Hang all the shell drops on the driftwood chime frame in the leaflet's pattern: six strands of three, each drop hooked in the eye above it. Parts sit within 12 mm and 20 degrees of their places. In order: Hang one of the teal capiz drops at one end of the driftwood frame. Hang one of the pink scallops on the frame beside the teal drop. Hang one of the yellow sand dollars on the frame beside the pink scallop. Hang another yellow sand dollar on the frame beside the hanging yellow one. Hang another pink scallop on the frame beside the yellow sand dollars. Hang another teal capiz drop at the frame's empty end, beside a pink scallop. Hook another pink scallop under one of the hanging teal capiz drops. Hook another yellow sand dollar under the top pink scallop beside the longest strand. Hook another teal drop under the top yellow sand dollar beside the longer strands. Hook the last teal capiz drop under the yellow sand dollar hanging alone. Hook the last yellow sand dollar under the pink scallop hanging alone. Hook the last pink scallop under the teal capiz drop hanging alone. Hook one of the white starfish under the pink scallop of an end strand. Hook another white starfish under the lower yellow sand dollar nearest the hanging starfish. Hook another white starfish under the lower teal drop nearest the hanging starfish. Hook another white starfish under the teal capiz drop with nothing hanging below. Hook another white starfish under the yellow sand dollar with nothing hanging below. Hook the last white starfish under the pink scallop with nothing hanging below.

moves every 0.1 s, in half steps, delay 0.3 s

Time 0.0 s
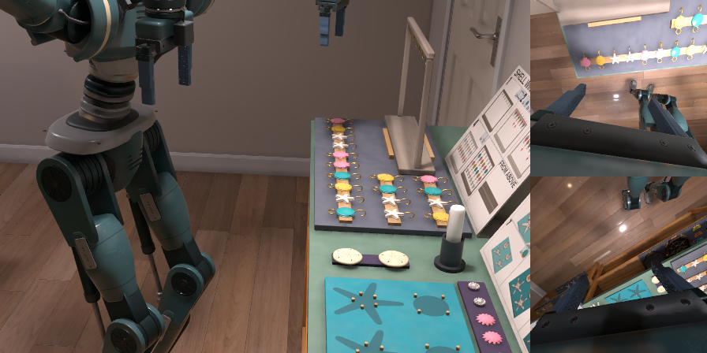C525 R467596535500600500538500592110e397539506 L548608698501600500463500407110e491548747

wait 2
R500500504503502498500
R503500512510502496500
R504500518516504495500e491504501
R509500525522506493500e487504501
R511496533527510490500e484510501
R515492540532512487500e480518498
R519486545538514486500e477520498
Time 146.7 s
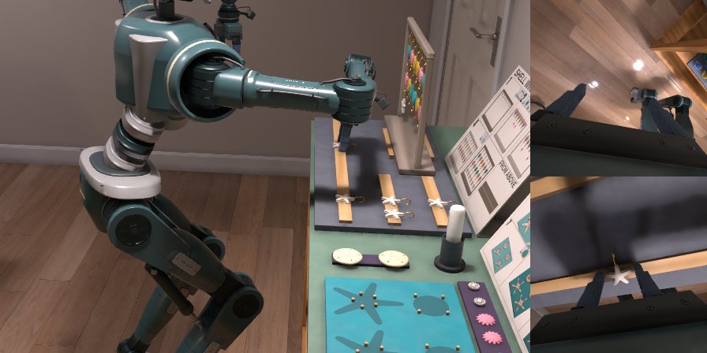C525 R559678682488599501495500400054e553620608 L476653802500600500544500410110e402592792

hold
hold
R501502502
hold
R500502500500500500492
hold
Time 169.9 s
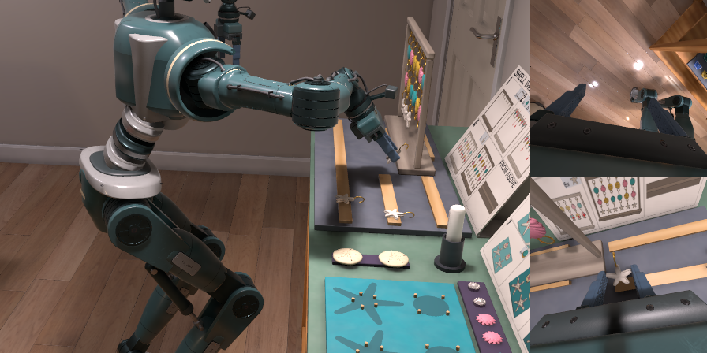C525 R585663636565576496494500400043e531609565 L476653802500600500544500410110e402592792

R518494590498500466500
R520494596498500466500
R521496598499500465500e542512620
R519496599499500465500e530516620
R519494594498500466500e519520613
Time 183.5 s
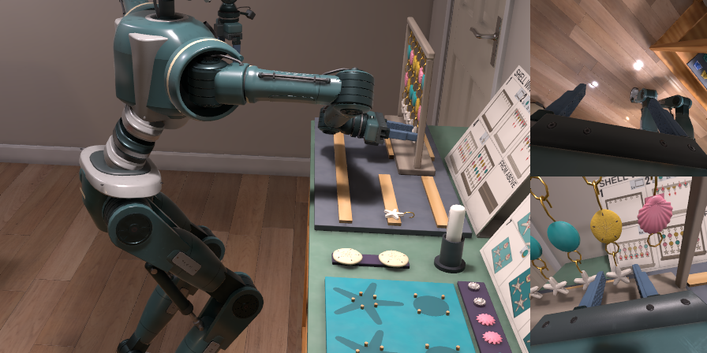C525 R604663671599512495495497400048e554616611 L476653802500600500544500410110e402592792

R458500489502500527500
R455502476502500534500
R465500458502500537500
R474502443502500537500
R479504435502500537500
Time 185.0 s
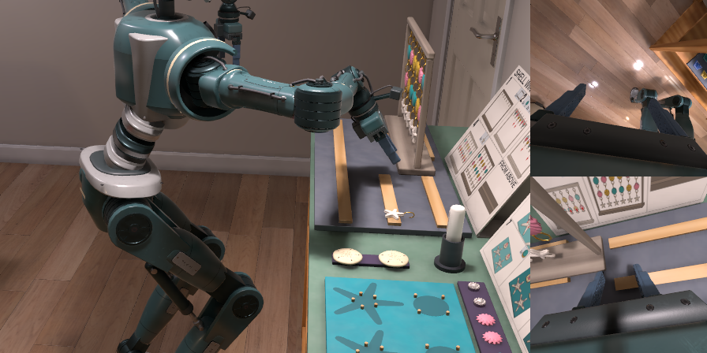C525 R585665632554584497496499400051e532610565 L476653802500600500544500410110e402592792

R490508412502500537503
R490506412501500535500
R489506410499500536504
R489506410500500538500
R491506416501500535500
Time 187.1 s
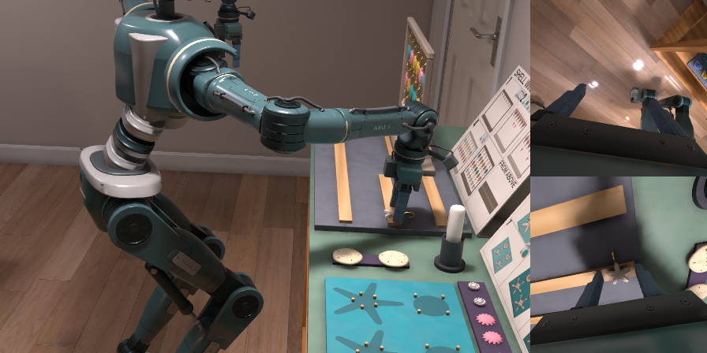C525 R577678584488599501494500400055e517615553 L476653802500600500544500410110e402592792

R500502500500500500480
hold
hold
hold
hold
hold
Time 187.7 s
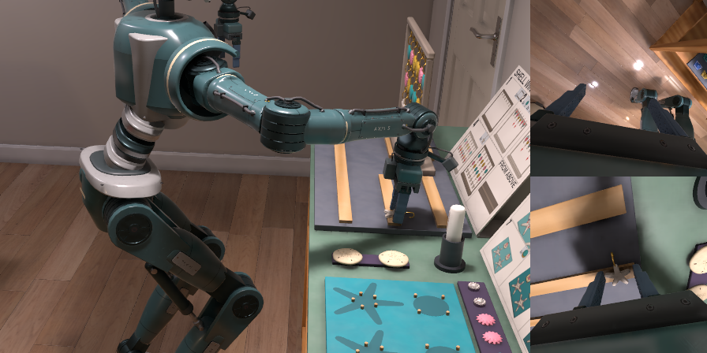C525 R577678584488599500494499400045e517615553 L476653802500600500544500410110e402592792

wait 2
R500486500500500493500
R499468503499500484500
R500454512500500474500
R504450526500500469500
R507464550499500468500
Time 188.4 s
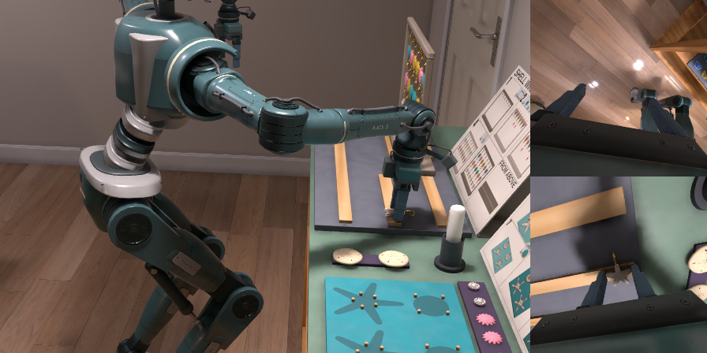C525 R577675585494600500494500400043e514616551 L476653802500600500544500410110e402592792

R510480574499500465500
R511490585499500465500
R511492590499500465500
R511492590499500465500
R511492590499500465500
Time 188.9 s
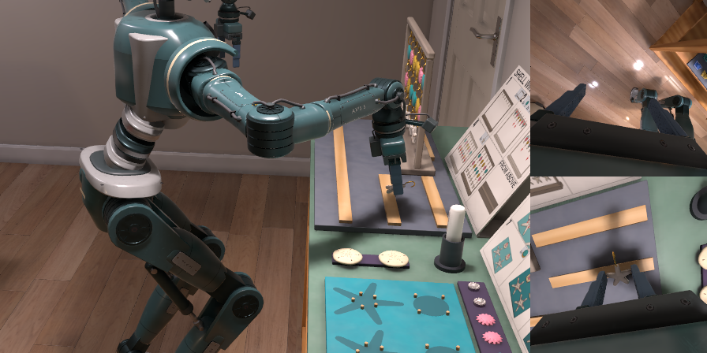C525 R580667600526597499495500400043e511616550 L476653802500600500544500410110e402592792

R513490589499500465500
R512490587499500468500
R510490588499500468500e563488548
R511492585499500465500e566486560
R512490580498500463500
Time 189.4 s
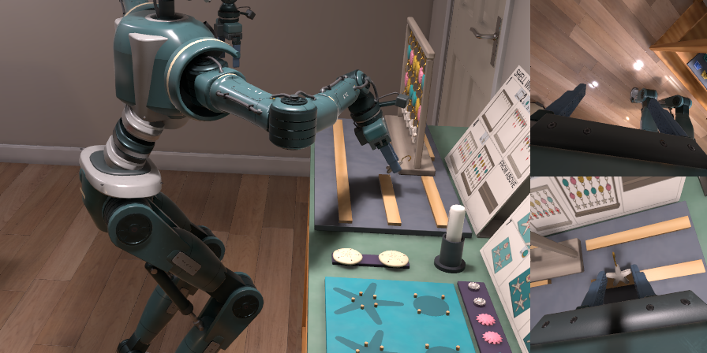C525 R584664622554584497495500400043e520614555 L476653802500600500544500410110e402592792

R513492570498500466500
R514492557499502465500
R517494543499502465500
R518496536499500465500
R517496532499500465500
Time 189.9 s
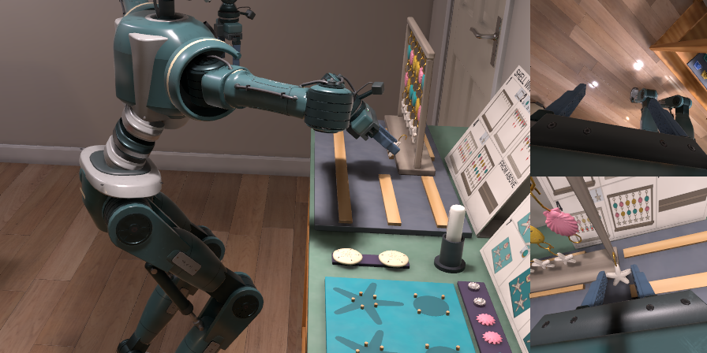C525 R588662645581559495494500400043e540613575 L476653802500600500544500410110e402592792

R518494529498500466500
R518494529497500464500
R522496524498500466500
R528498518498500471500e515508535
R527498509500500481500e508502521
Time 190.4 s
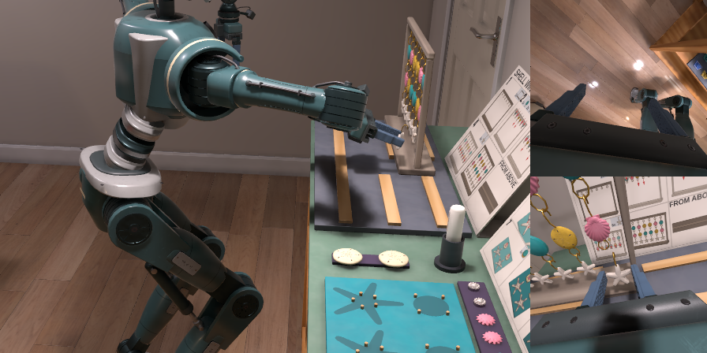C525 R592660654595532495495500400043e546616585 L476653802500600500544500410110e402592792

R523498502501500490500
R513500499
R504500500
hold
hold
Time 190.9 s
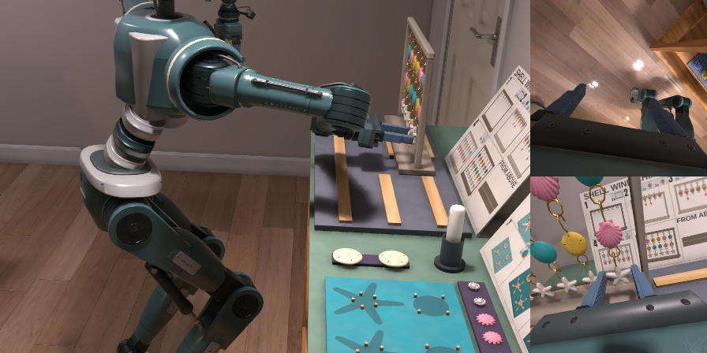C525 R599660657599512495495500400043e549619593 L476653802500600500544500410110e402592793

hold
R507502500
R514502500
R519502500
R518500498
R513502499
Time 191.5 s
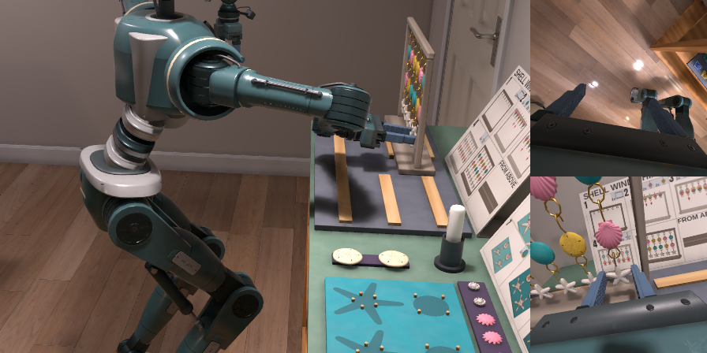C525 R600660657599512495495500400043e549619593 L476653802500600500544500410110e402592793

R510508501
R506512501
R500512500
R497510499
R498508501
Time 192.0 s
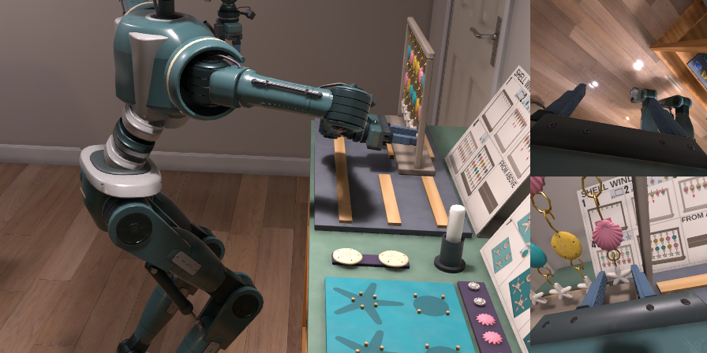C525 R604661657599512495495500400043e549620593 L476653802500600500544500410110e402592793

R500506500
hold
hold
hold
hold
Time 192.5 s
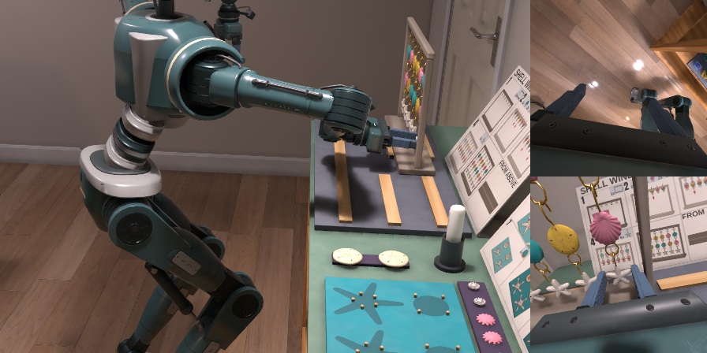C525 R603663657599512495495500400043e549621593 L476653802500600500544500410110e402592793

R500502500498500501510
R500502500498500501505
hold
hold
hold
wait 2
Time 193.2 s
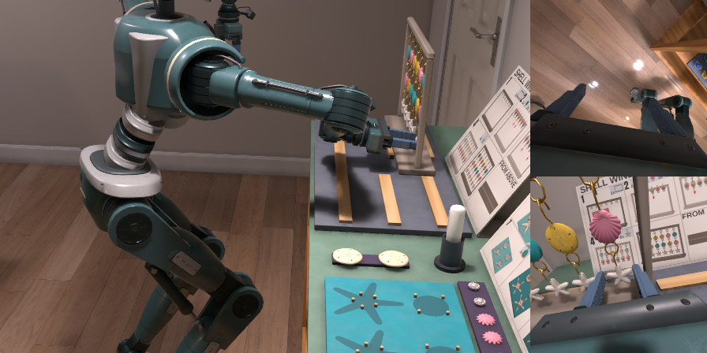C525 R603663657599512495495499400048e549621593 L476653802500600500544500410110e402592793

R497500499
R479500501
R461500501501500502503
R446498503
R435494510500500504522
R432484523500500514500
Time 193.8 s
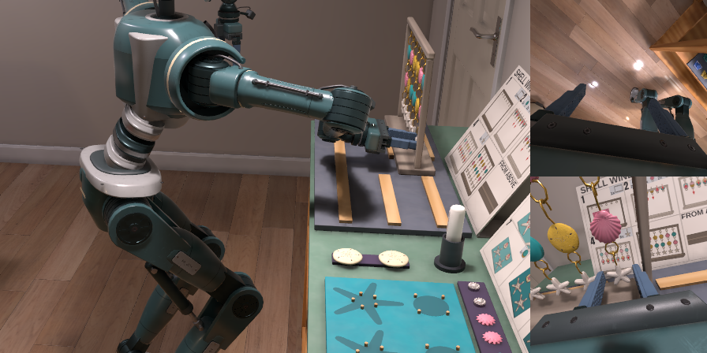C525 R602663657599512495495499400048e549621593 L476653802500600500544500410110e402592793

R431472533500500523539e510484531
R434466541501500528500
R441464541502500529532
R455470533500500523500
R467480523501500516500
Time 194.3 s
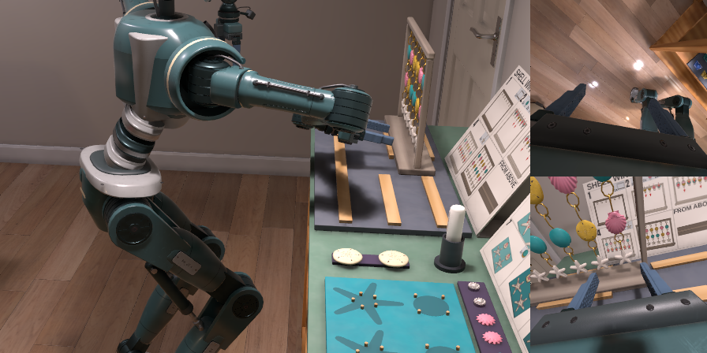C525 R582658663597526495495500400082e551619599 L476653802500600500544500410110e402592792

R484490512501500509500
hold
hold
hold
hold
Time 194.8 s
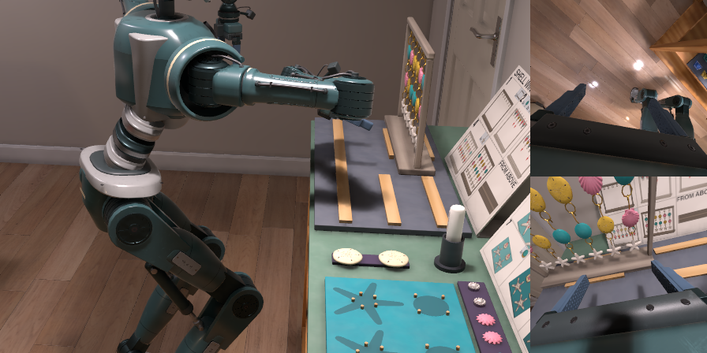C525 R573653669591541496495500400110e553617604 L476653802500600500544500410110e402592792

hold
hold
hold
hold
hold
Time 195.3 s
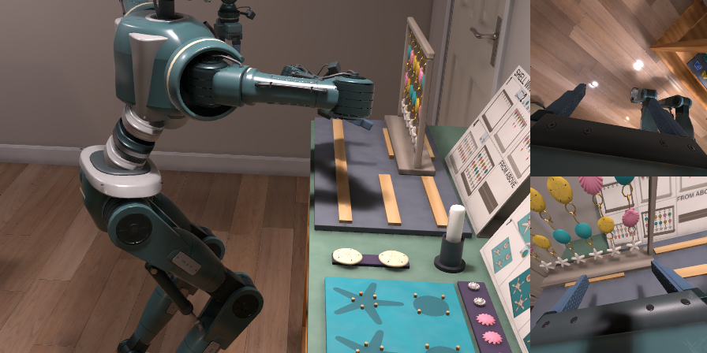C525 R573653669591541496495500400110e553617604 L476653802500600500544500410110e402592792

hold
hold
hold
hold
hold
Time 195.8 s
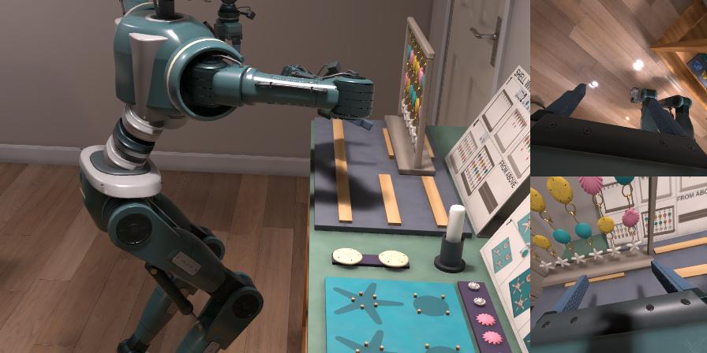C525 R573653669591541496495500400110e553617604 L476653802500600500544500410110e402592792

done
